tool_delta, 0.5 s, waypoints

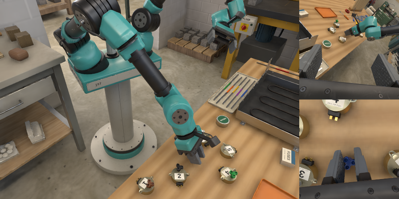R 160 617 434, 40 88 -26, -55 0 -83, 21. L 307 401 848, -18 20 -96, -92 -39 9, 94. Camera 1444, 0 64 77, 100 0 0

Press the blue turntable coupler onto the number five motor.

R524491463480490500479 L500500500
